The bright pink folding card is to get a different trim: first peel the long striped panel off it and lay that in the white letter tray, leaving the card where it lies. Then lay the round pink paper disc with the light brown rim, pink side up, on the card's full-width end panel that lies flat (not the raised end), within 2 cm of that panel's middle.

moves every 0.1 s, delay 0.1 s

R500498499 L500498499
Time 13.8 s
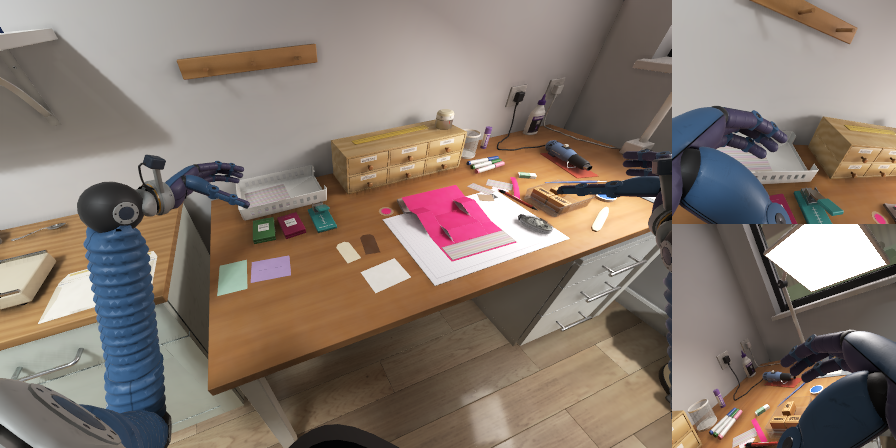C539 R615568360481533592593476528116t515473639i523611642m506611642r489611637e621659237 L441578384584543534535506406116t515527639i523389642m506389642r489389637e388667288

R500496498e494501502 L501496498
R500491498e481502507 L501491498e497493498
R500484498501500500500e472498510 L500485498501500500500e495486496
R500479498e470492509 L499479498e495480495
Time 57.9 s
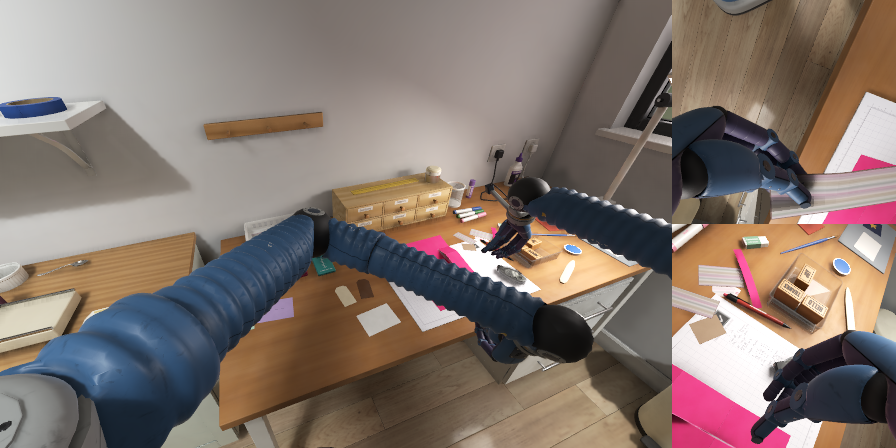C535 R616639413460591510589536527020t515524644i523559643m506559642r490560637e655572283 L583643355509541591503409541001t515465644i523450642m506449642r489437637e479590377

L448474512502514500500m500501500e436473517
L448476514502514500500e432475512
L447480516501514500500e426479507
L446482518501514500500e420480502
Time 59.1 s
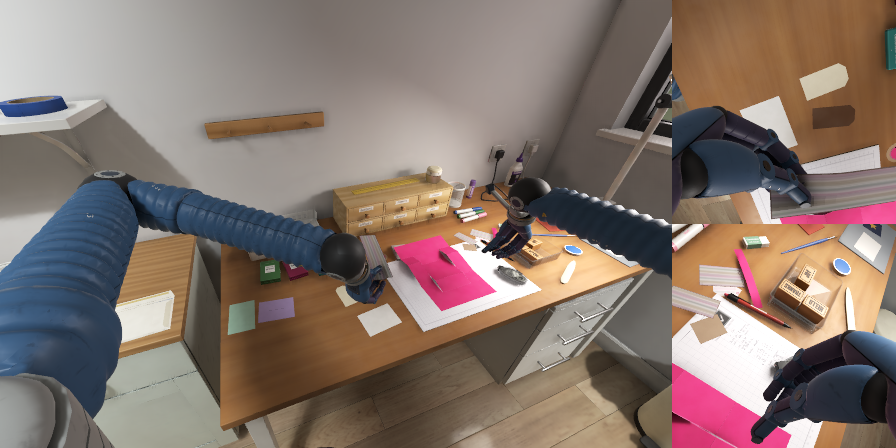C535 R616638413461591510589536527020t515524644i523559643m506559642r490560637e656573283 L521627381561537570524407528001t515465644i523450642m506449642r489437637e381565369

L450498530500514500500e440489454
L450498530500514500500
R492500495501499498500 L451498530500514500500
R475500488501495494500 L451498530501513500500
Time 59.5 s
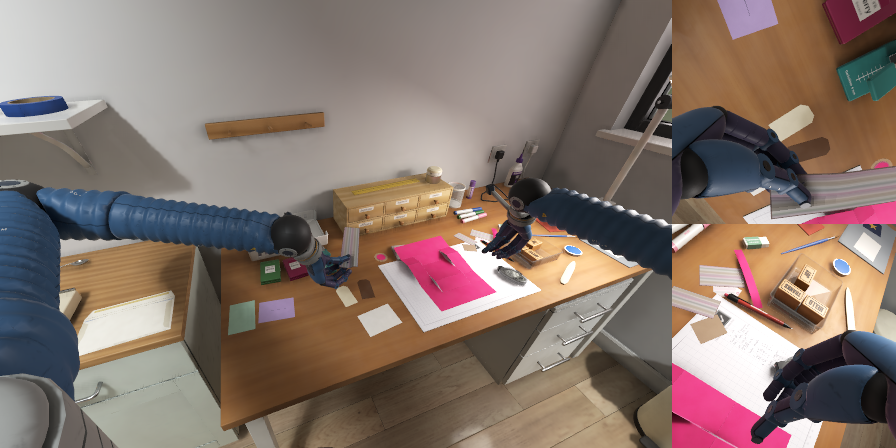C535 R617639413461591510589536527020t515524644i523559643m506559642r490560637e656573283 L501627393574537556529407523001t515465644i523450642m506449642r489437637e354560350

R460501482501492491500 L451498530501513501500
R452502480501491490500 L451498530501514501500
R451503479501490490500 L452498530500514500500t501499500
R451503478501490490500 L452499530500514500500
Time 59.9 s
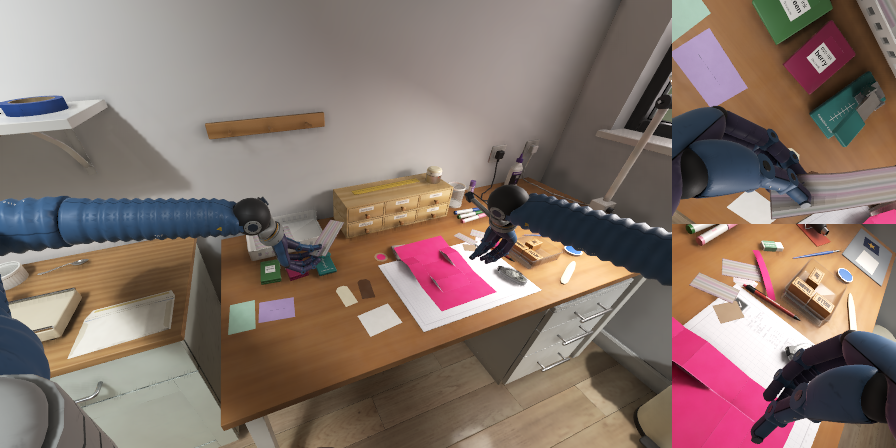C535 R603640407470595508590525536020t515524644i523559643m506559642r490560637e656571284 L481627406583537541533407517000t515465644i523450642m506449642r489437637e340559333

R451503478501490490500 L452498530501514500500
R451503479501490490500 L453498530501514501500t500499500
R451503478501490489500 L454500532501514501500
R451503478501490489500 L456501535501515500500
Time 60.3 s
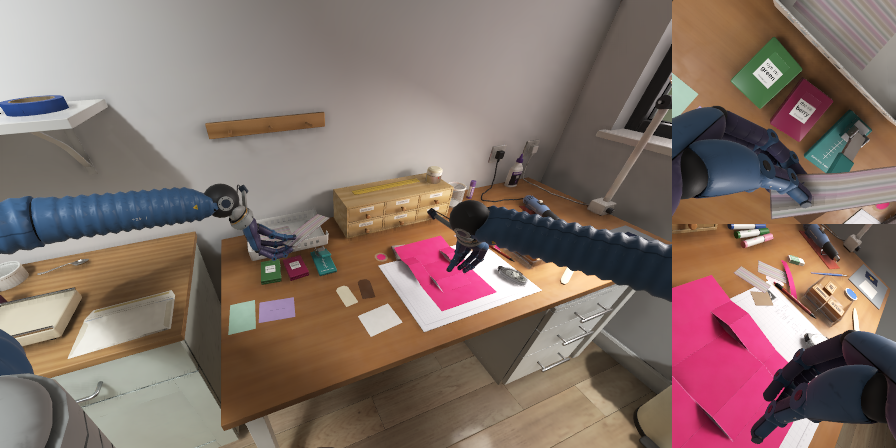C535 R583642398484599507586510549020t515524644i523559643m506559642r490560637e652570289 L460627418590537523536407510001t515465644i523450642m506449642r489437637e335558325

R451503478501490490500 L460503539500512501500
R451503478501491490500 L466504542500507502500e513500522
R451505478501491490500 L473507545500502503500e518499526
R451508479501491490500 L478510547501500503500
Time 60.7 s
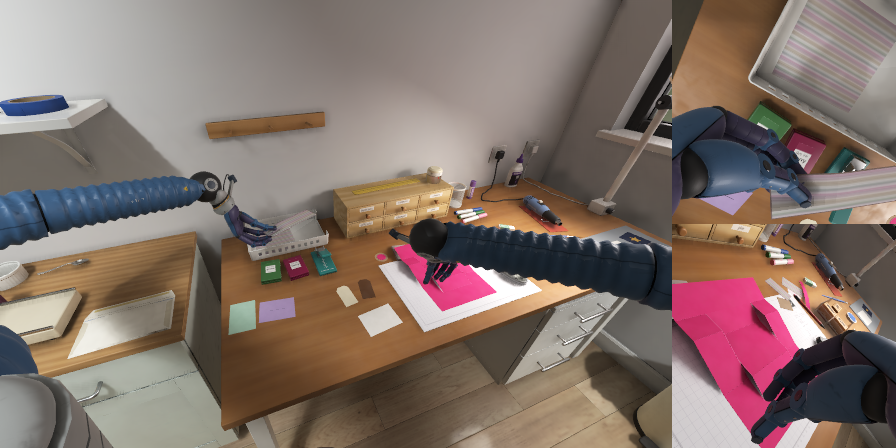C535 R563644390499600507579496561020t515524644i523559643m506559642r490560637e643568298 L443630434592538508538407504000t515465644i523450642m506449642r489437637e338559329

R454513480501493493500 L484517544500500505500
R457518483500497497500 L488525538499500509500
R462519485 L494529527500499513500
R468518488 L500530513500499514500
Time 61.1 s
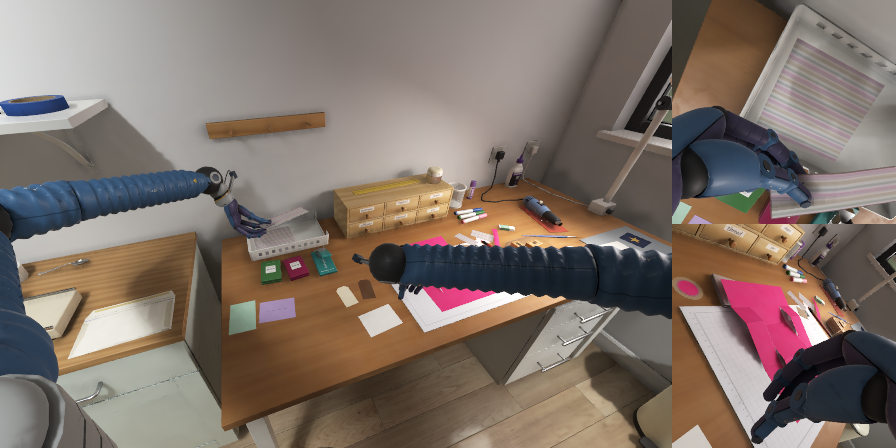C535 R544650382509599509572487568020t515524644i523559643m506559642r490560637e631570308 L436638453589544506544410504000t515465644i523450642m506449642r489437637e347560341

R475515490 L503526502500499512500
R481510492 L503521498500499510500e513501513
R488506494 L502513498500500507500
R495502497
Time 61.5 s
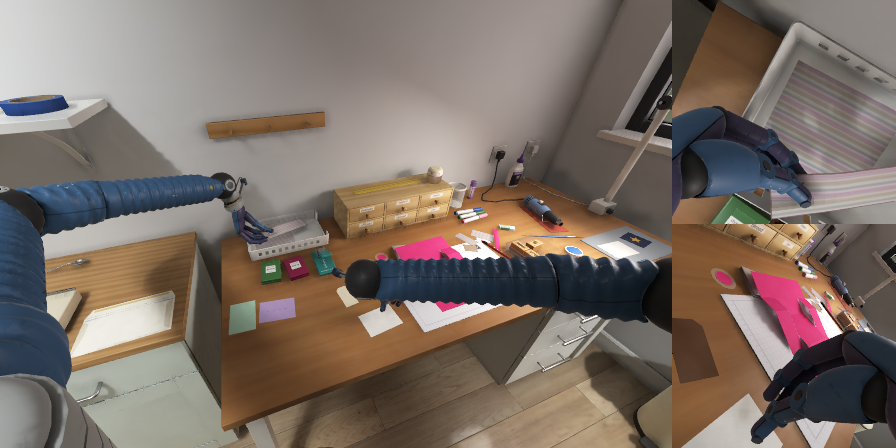C535 R532657378509599509572488568020t515524644i523559643m506559642r490560637e622576312 L435650456581559507559419505000t515465644i523450642m506449642r489437637e353561347

hold
hold
hold
Lt499499500
L501498498
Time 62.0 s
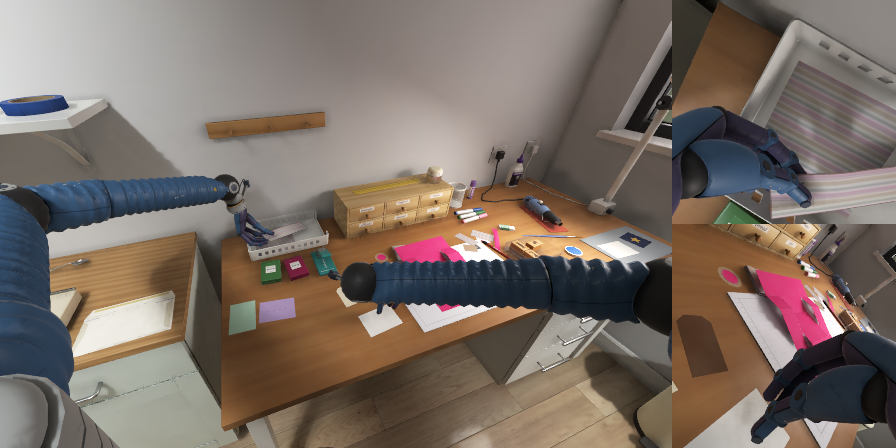C535 R531658377509599509572488568020t515524644i523559643m506559642r490560637e621577313 L435652456579561506561421505000t515465644i523450642m506449642r489437637e354561348

R502498498 L502497498
Lt500499500
hold
hold
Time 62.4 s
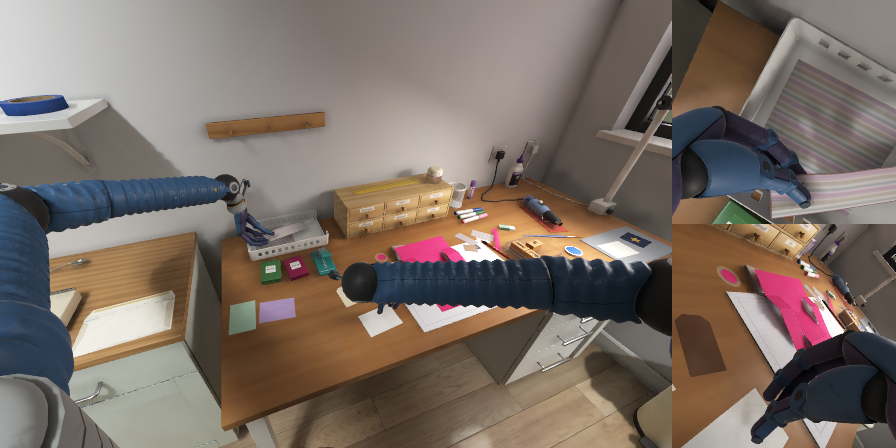C535 R531658377509599509572488568020t515524644i523559643m506559642r490560637e622577312 L435652456579561506561421505000t514465644i523450642m506449642r489437637e354561348

R501506499 L502503498500499507500
R501512499 L503509498500497515500
R501513499 L505511498501497519500
R500510499 L505511498501498519500
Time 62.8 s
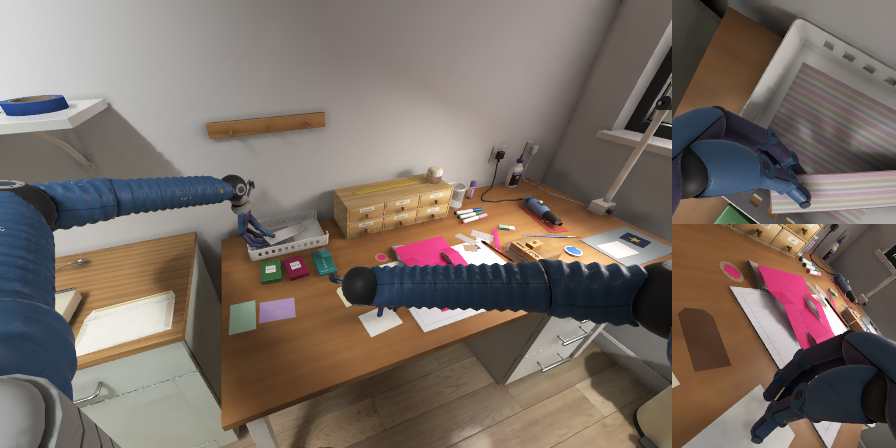C535 R531662377509599509572488568020t515524644i523559643m506559642r490560637e621578312 L436655456570571508571430506000t514465644i523450642m506449642r489437637e356560350

R500507499 L506509498501498518500t500499500
R500505499 L506507498502498517500t500501500i500499500
L507505498502498517500m500499500r500499500
R499502498 L507504498502498517500t500501500i500499500m500498500r500498500e525497520
